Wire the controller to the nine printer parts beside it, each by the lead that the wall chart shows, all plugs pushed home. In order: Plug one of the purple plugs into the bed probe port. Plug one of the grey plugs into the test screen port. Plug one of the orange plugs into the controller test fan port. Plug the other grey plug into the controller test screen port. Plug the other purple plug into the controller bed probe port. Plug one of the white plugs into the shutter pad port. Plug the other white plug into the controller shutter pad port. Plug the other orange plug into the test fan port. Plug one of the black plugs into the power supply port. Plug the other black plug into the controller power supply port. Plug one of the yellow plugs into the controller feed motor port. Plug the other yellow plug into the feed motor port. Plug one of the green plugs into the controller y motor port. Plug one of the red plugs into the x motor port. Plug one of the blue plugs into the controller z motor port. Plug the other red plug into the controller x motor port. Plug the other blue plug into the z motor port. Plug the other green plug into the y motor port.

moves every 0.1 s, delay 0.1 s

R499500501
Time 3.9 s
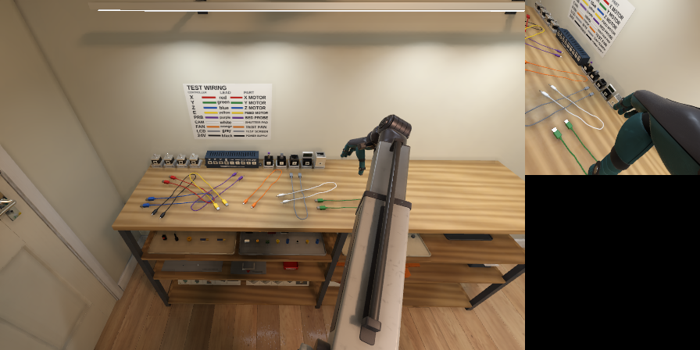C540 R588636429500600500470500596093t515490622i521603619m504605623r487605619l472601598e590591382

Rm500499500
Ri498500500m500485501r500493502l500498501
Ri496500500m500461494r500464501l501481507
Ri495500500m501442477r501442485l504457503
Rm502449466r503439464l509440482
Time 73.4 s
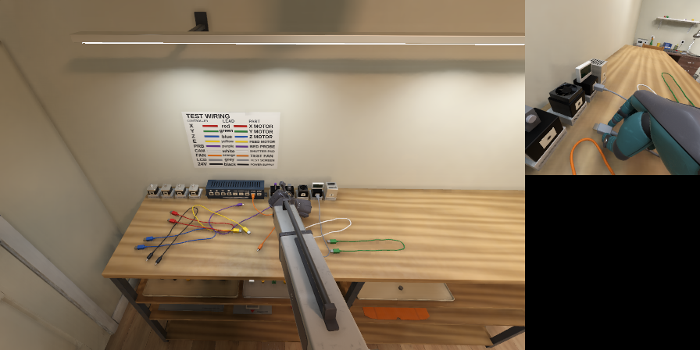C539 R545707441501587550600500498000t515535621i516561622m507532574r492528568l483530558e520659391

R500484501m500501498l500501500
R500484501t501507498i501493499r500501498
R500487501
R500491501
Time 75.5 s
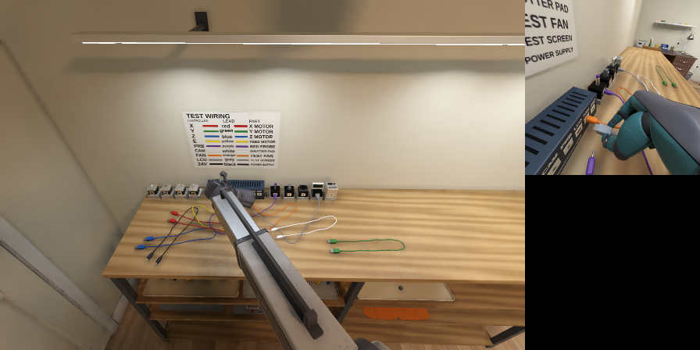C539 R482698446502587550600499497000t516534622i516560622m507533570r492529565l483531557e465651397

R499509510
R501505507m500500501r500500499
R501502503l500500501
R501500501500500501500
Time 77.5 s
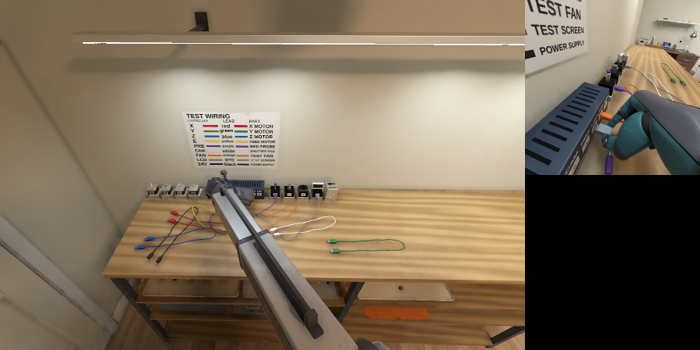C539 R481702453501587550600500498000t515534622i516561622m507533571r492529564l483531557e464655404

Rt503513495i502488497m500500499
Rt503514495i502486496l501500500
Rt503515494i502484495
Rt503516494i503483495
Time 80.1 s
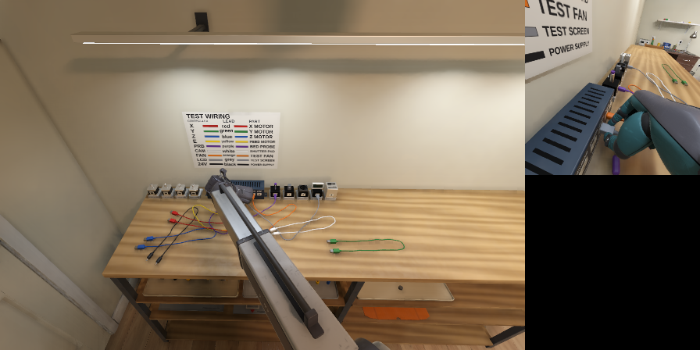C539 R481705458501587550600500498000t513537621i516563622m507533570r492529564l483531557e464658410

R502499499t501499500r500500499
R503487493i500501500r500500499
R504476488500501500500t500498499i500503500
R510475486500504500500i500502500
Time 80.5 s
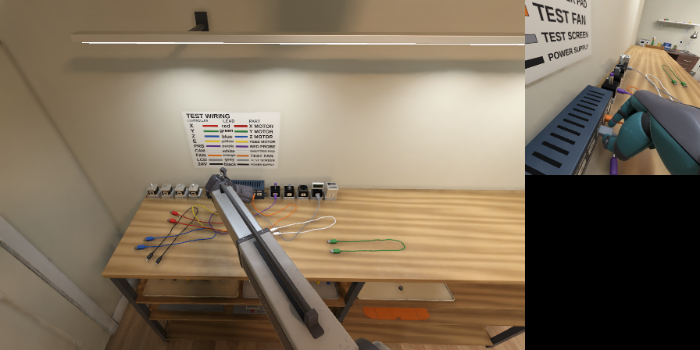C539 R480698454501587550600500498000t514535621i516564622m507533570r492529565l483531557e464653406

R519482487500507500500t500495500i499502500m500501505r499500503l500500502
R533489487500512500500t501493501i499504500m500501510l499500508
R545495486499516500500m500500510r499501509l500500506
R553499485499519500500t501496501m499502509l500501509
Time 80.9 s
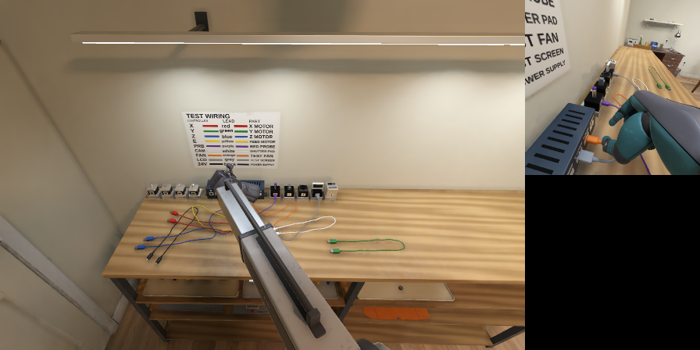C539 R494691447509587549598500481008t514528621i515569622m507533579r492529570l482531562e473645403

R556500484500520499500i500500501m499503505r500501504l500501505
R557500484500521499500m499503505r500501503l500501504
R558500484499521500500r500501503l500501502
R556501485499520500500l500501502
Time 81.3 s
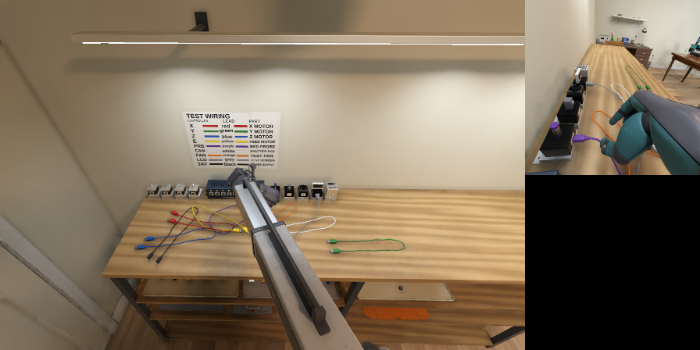C539 R515691441522587545590500456011t515526622i515569623m506536585r492530575l482532567e485645405

R552500486499519499500m500500502r500501502l500501502
R551500486500519499500m500500501l500500503
R548500487500518499500
R530501492499511500500
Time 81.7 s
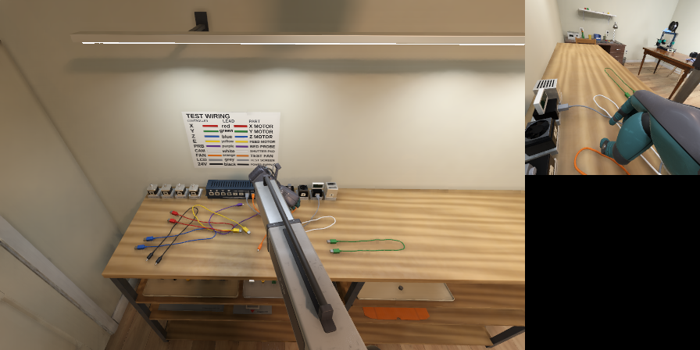C539 R538691434533587537574500433011t515526622i515569623m506536587r492531578l482532570e503645408

R511501498
hold
R500500501500500499500
hold
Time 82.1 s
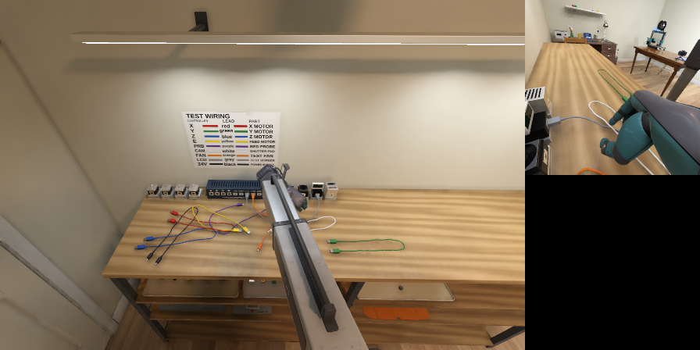C539 R544691433535587534570500428011t515526622i515569623m506536587r492532578l482532570e509645410

hold
B502504500
B506512500
B510522500
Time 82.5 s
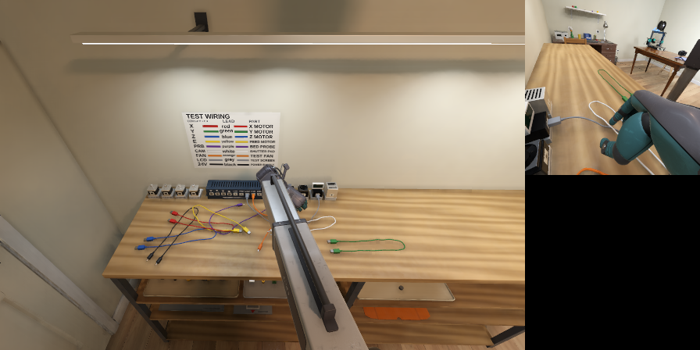C539 R543691433536587535570500428011t515526622i515569623m506536587r492532578l482532570e508645410

B515531500
B519539500
B522545500
B524551499
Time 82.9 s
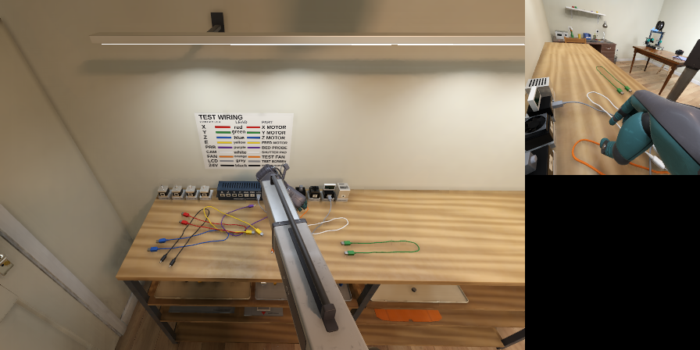C539 R540693429537587534568500427011t515526622i515569623m506536587r492532578l482532570e505647406

B527556499
B528559500
B529561500
B530562499
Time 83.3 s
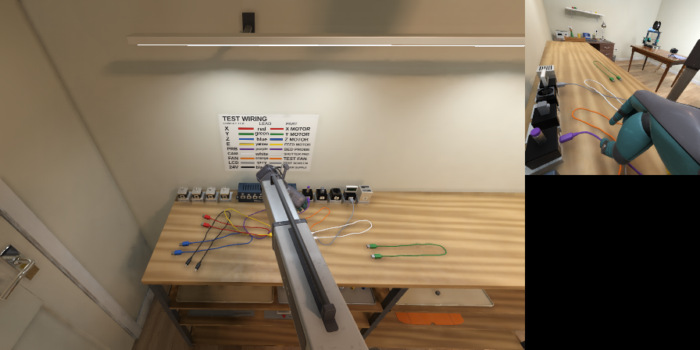C539 R539692432536587534569500427011t515526622i515569623m506536587r492532578l482532570e507646408

B529561499
B528559499
B526555500
B524550500
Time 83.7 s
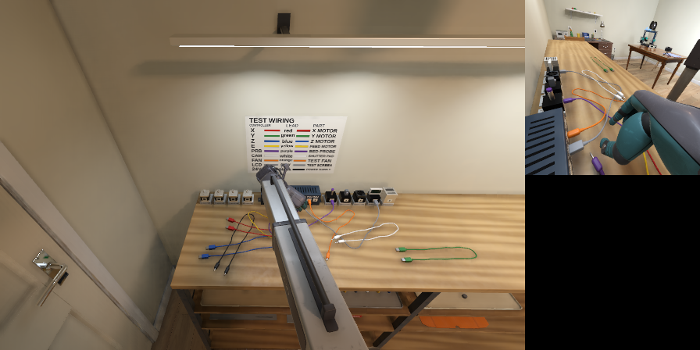C539 R539692431537587534569499427011t515526622i515569623m506536587r492532578l482532570e507646408

B521544500
B517537499
B513528499
B510519500
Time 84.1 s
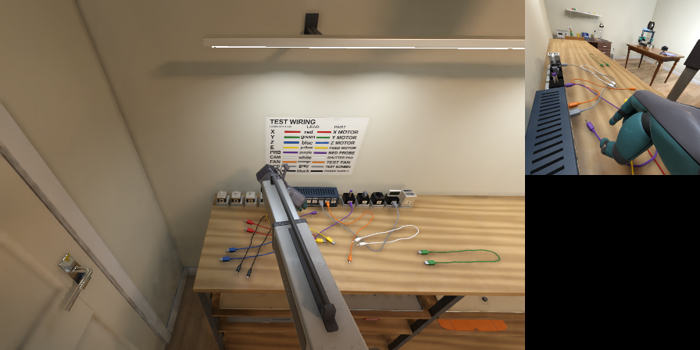C539 R543692432537587534569499428011t515526622i515569623m506536587r492532578l482532570e511646409

B505510500
hold
hold
hold
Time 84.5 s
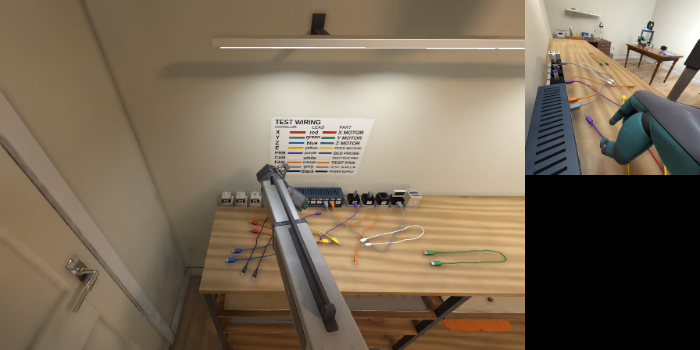C540 R544692430537587534569499427011t515526622i515569623m506536587r492532578l482532570e509646407

hold
R518500503500507500500
R536501504500514500500
R539503505500516500500
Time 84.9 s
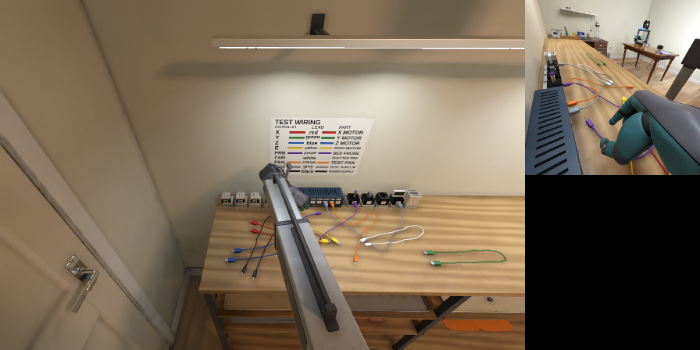C540 R548692431539587532564500423011t515526622i515569623m506536587r492532578l482532570e511646409

R531506504500513500500
R521510503500509500500
R512514501500505500500
R506511501
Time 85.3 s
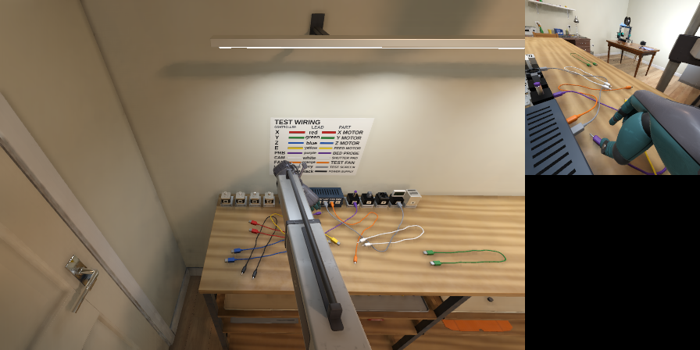C540 R560698432543587525550500413011t515526622i515569623m506536587r492532578l482532570e524651418

R502505501500501500500
hold
R500500500
hold
hold
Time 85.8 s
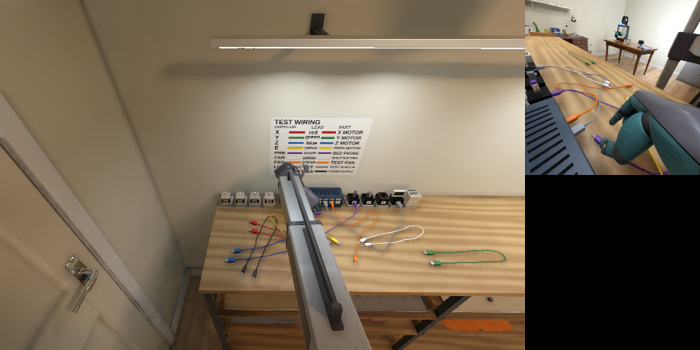C540 R561700432544587524548500412011t515526622i515569623m506536587r492532578l482532570e525654419

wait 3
R499500501
hold
hold
R500500500
hold
R501504501
R502511502
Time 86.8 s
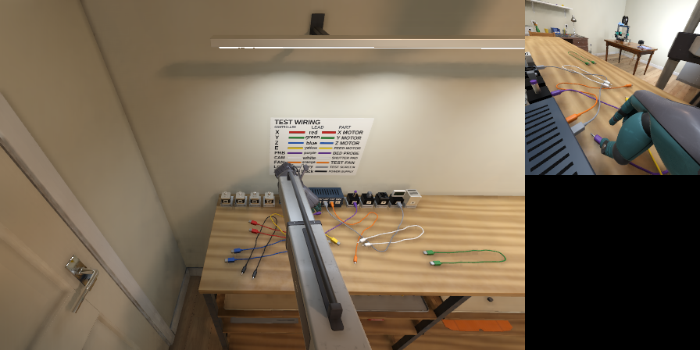C540 R561701432544587524548500412011t515526622i515569623m506536587r492532578l482532570e525654419

R503517502500501500500
R504519502
R504518503
R503515502
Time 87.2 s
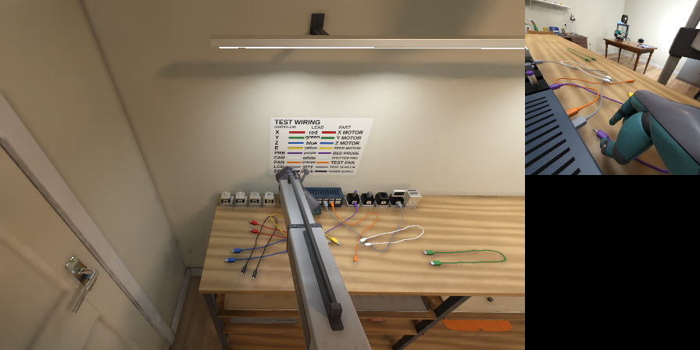C540 R563708433544587524548500412011t515526622i515569623m506536587r492532578l482532570e526659420

R503513501t500504500i500495500
R503510502t501505500i501494499
R502507502t500505500i501494499
R501504501t500505500
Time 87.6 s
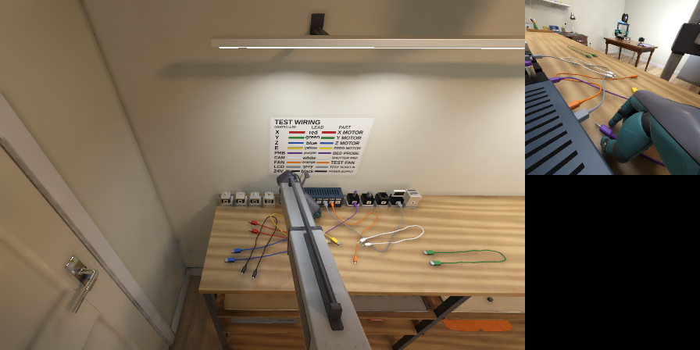C540 R564713434544587524548500412005t515530622i516564622m506536587r492532578l482532570e527664421

R500502500t500504500i500501500
R500502500500501500500t499505500i499503501
Rt499505500
R501502500500500500500t499505499i500501500
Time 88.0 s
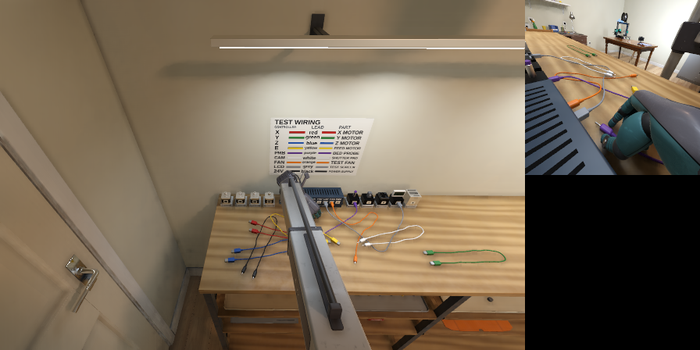C540 R563710434544586524547500412002t516533622i515564622m506536587r492532578l482532570e527662421

Rt498505500i500498500
hold
R500500500t498503500i500499500
R500500500i500498499
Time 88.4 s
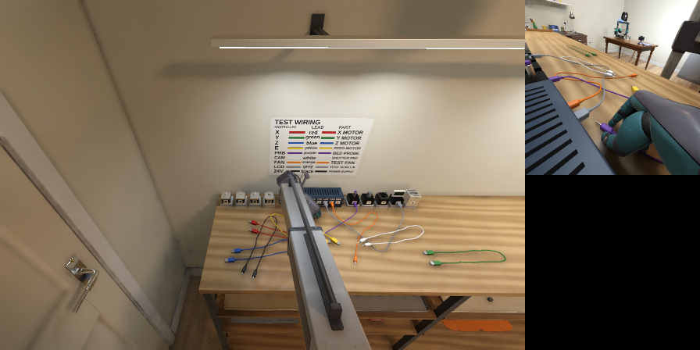C540 R563710434544586524547501412000t517536623i515564622m506536587r492532578l482532570e527662421

R499498499i500499500
R497495498t499508497i501493499m500499499r500499499
R495491498t501514494i502487497m501498496r500499496l501499497
R494487498t502511496i502490498l502499496
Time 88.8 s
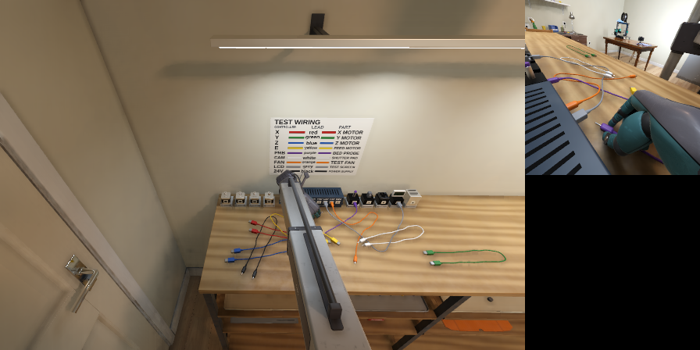C540 R563712433544586524547500412000t515538622i516563622m506536586r492531578l482532570e527664420

R495485498t501508497i501492498m500498496r500499496
R497484499m500498496r500499496l502500496
R500485500t501508497m500498496r500499496l501499496
R501488500m500498496r500499496l501499496
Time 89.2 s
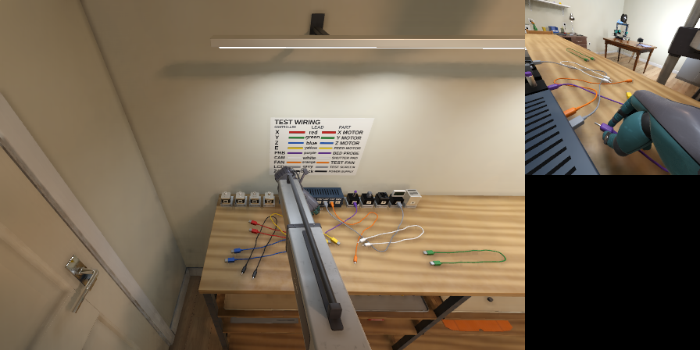C540 R561704432544586524547500412000t516539622i516562622m506534582r492530573l483531564e525657419

R500493500i501493499m500499496r500499496l501500497
Rm500499496r500499496l501500497
R500500501m500499496r500499496
Rm501499496r500499496l500500498
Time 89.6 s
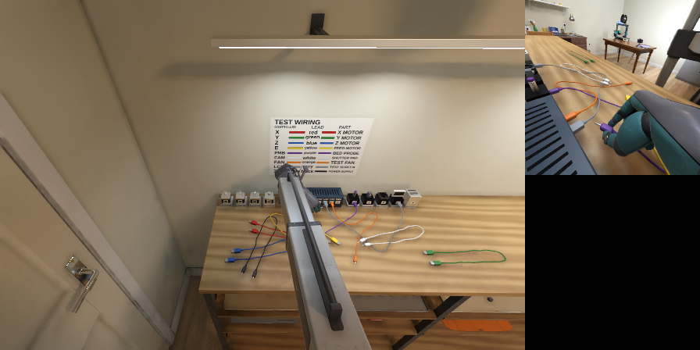C540 R561703432544586524547500412000t516539622i516562622m506533579r492529569l484530560e525656419

Rm501499496r500500496l500501499
hold
R501499499500492500500t502508497m500500497l500501500
R503498497500481500500
R505498494500474500500t502509496i501491498m500500497r500500497
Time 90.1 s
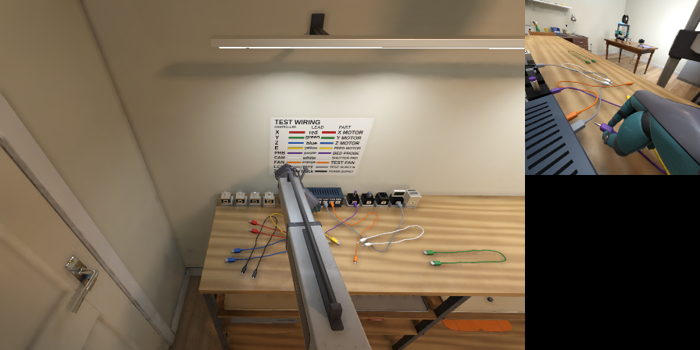C540 R561702432542587528555500416000t516539622i516562622m507532574r492529566l483531558e525655414

R506498494500471500500t501511495i501489497m500500497l501500500
R506497494500471499500t502513495i502487497
R506497495501471499500t501515494i502485496l501500500
R506497495501470500500t502516493i503483495m500500499
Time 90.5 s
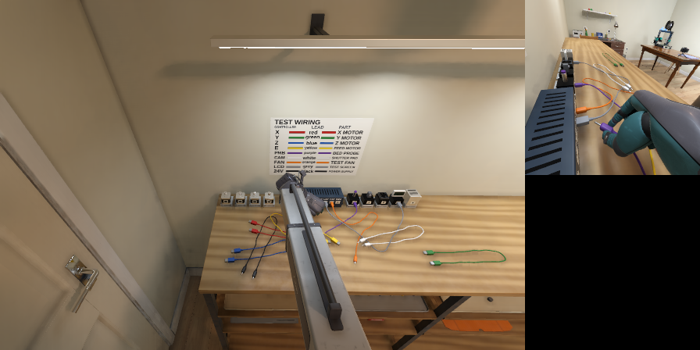C540 R563702430529587540581500441000t517539622i516562622m507533571r492529565l483531557e526655400

R506497495500469500500t502517493
R506497496500471500500
R506498497501473500500
R505500499501477500500
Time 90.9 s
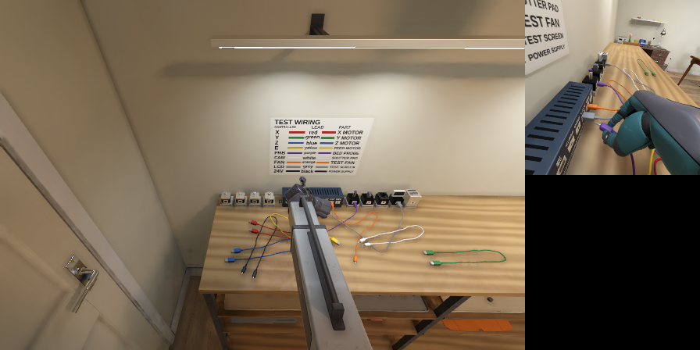C540 R565701429509587549598500481000t517539622i516562622m507533570r492529565l483531557e533653383

R504503501501482500500
R503507505501488500500
R502511509500494500500
R501511511500498500500t501512496i501487497r499500498
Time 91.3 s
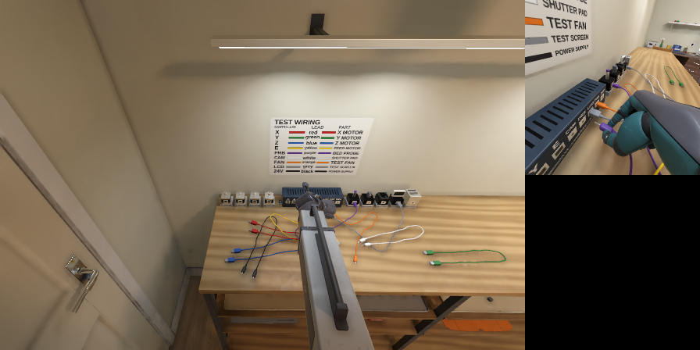C540 R566702429496586550600500508000t517539622i516562622m507533570r492529565l483531557e540654375

R501509510t500506498i500493499
R500505506t501506498
R500502503t501508497m500500501r500501499l500500501
hold
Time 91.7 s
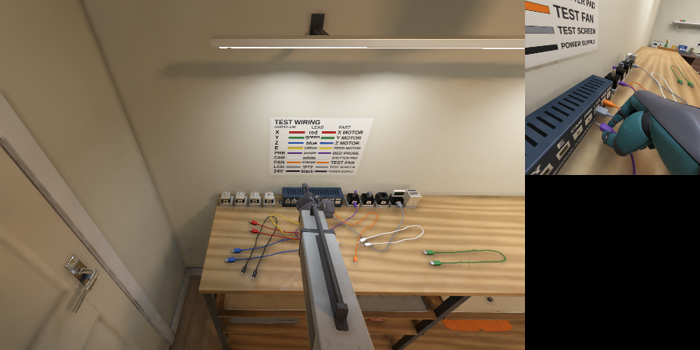C540 R566706433495586550599500510000t517538622i516562622m507533570r492528564l483531557e541657378

hold
hold
R502501506491502499500
R503501511483503499500
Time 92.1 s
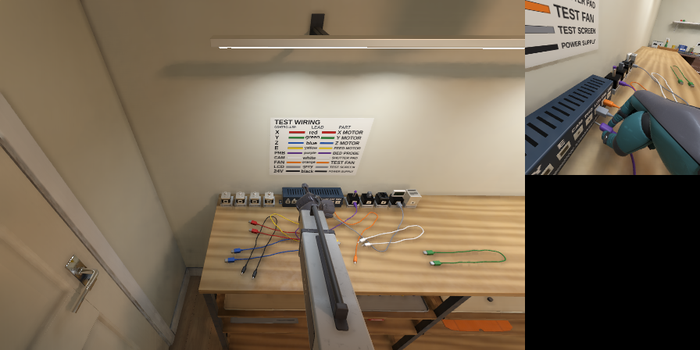C540 R566706433495587549600500510000t517538622i516562622m507533571r492529565l483531557e541657378

R501500511487502500500l501500501
R500500507t501511496i501491498
R500500504499500500500t501508497i501493499
R500500504
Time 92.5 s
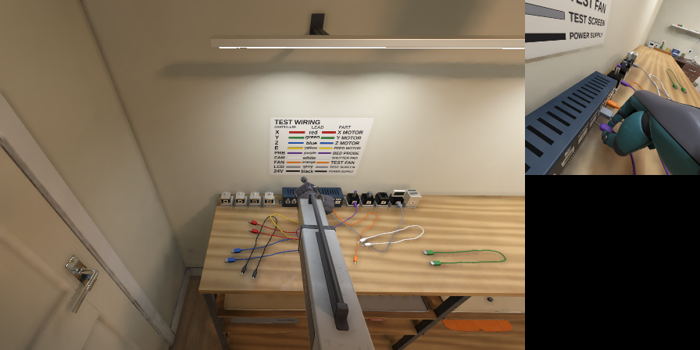C540 R567706436497593536600501507000t517538622i516562622m507533571r492529565l483531557e541654389

R500500504
R500500504t501509497
Rt502511496i501491498l501500500
Rt503513495i502489497m500500499
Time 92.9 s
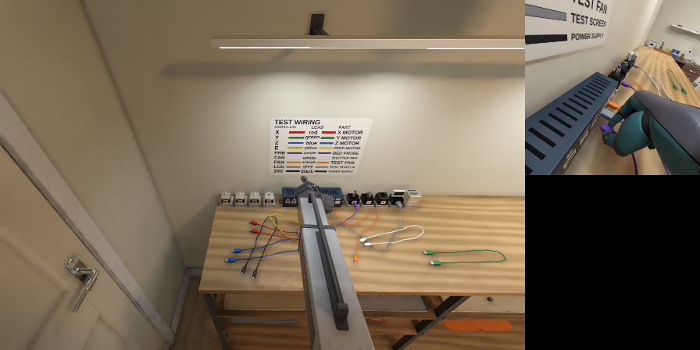C540 R567706437497594535600501507000t516538622i516562622m507533571r492529565l483531557e541654390

Rt503514494i502487496r499500498
Rt503516494i502485496
Rt504517493i503483495
hold
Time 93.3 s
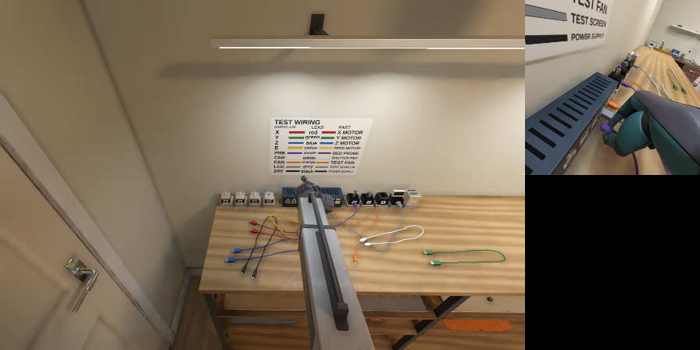C540 R567706437497594535600501507000t516539622i516562622m507533570r492529564l483531557e541654390

hold
R499501498
R499501494
R500501495t502514494i502486496
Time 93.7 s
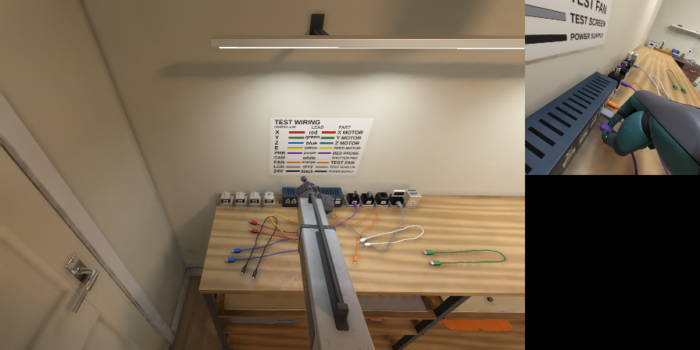C540 R567706436497593535600501507000t518539622i516562622m507533570r492529564l483531557e540654390

Rt500508497i500491498
Rt500507498i500493499
Rr500500499
Rm500500501
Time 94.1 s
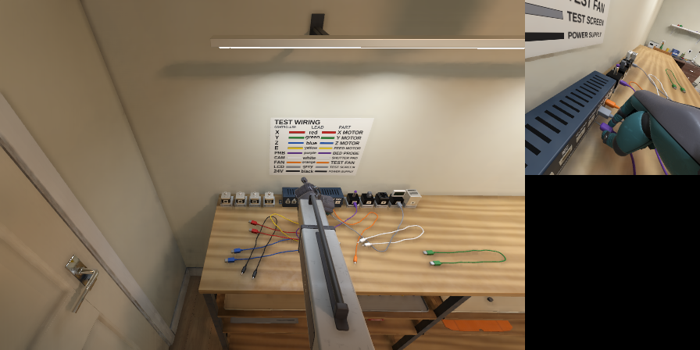C540 R567706435497593536600501507000t517538622i516562622m507533570r492529564l483531557e540654388

Rl500500501
hold
hold
R500500502495500500500
R500499504491500500500
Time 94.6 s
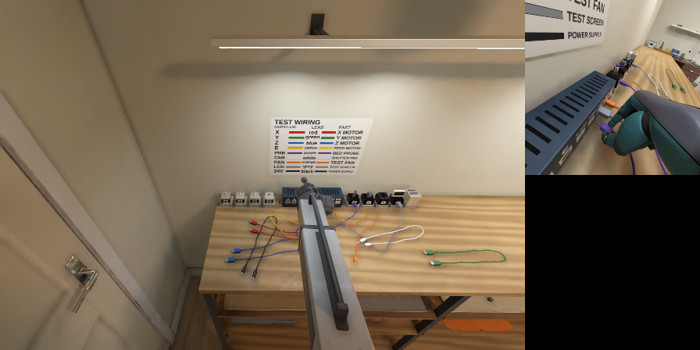C540 R567706435497594535600501507000t517538623i516562622m507533571r492529564l482531557e541654389

hold
R500500503498500500500
R500500503
R500500504
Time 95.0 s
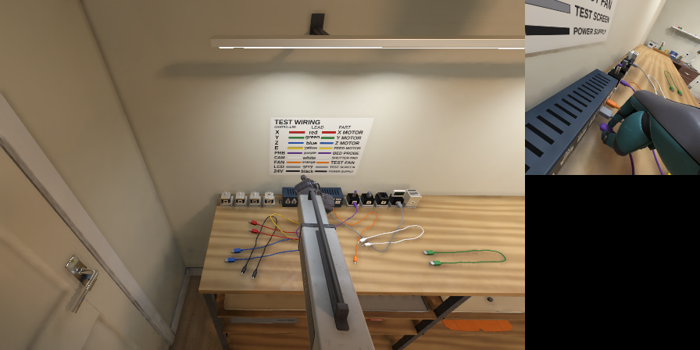C540 R567706436497596528600502507000t517538623i516562622m507533571r492529564l482531557e541653393

R500500504
R500500504
hold
Rt501510496i501492498l501500501
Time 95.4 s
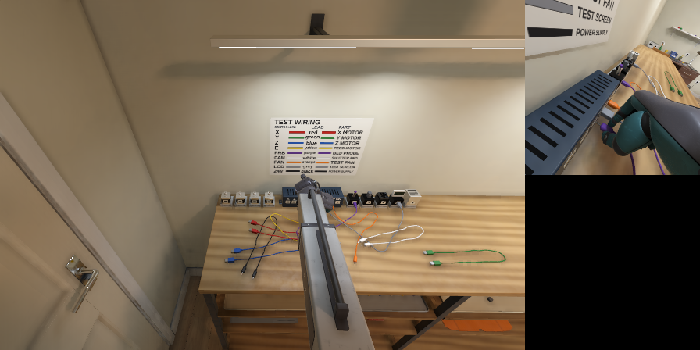C540 R567706437497596528600502507000t517538623i516562622m507533571r492529564l482531557e541653394

Rt502512495i501490498
Rt502514494i502488497m500500499l501500500
Rt502514494i502485496
Rt503515493i503483495
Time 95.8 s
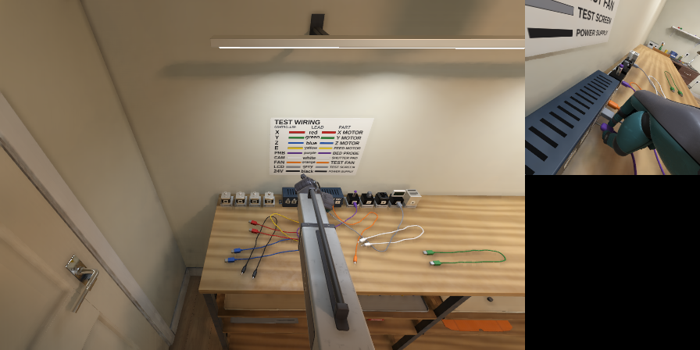C540 R567706437497596528600501507000t517539622i516562622m507533571r492529564l483531557e541653394

Rt503516493i503482495
hold
hold
R499501497
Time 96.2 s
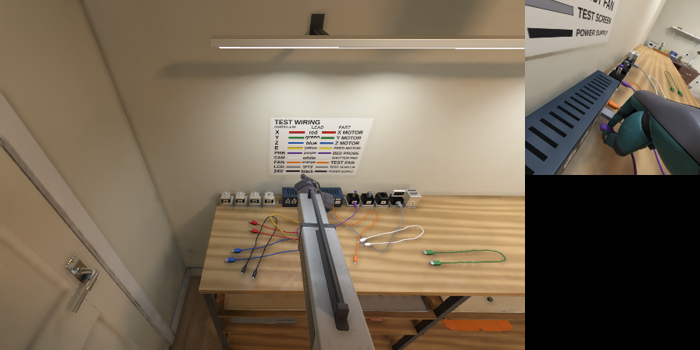C540 R567706437497596528600501507000t517539622i516561622m507533570r492529564l483531557e541653394

R499501493
R500500495t501514494i502486496
Rt500509497i501492498
Rt500507498i501494499
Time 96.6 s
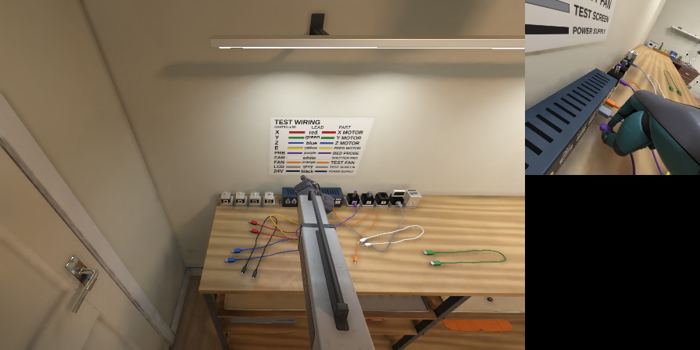C540 R567706435497596528600501507000t518539622i516561622m507533570r492529564l483531557e540653392

Rl501500501
Rm500500501
Rt500507497
hold
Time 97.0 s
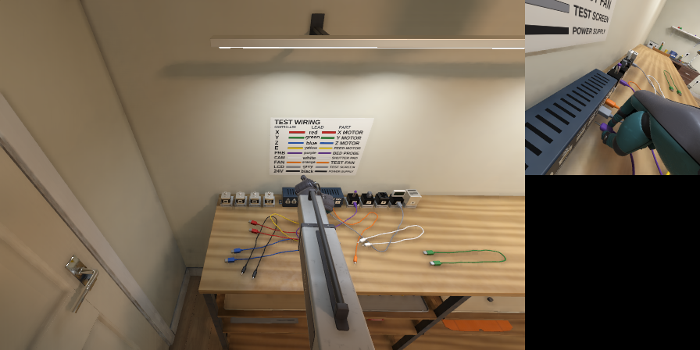C540 R567706435497596528600502507000t518538622i516562622m507533570r492529564l483531557e541653392

hold
R499499501502500500500
R498498501504500500500
R499498502
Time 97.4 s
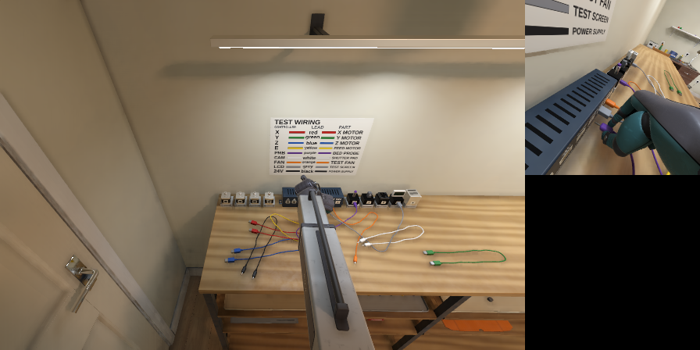C540 R567706435497596529600501507000t517538622i516562622m507533571r492529564l483531557e540653391

hold
R500500503
R500500504
R500500504
